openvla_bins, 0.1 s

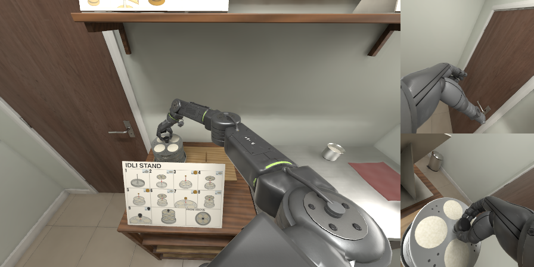R -188 25 735, 0 77 64, -99 11 -13, 28, tips 13 18 105, 20 59 106, 5 59 105, -9 34 56, -18 33 50. L -376 -61 198, 4 -29 96, 100 6 -2, 81, tips 13 10 103, 18 -89 104, 3 -89 105, -11 -90 102, -24 -88 86. Base. Head -35 40. Camera 1606, 0 -76 -65

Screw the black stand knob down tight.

128 128 128 128 128 128 40 128 128 128 128 126 128 128 128 128 128 128 128 128 128 128 128 128 128 128 128 128 255 128 128 128 128 128 128 128 128 128 128 128 128 128 128 128 128 128 128 128 128
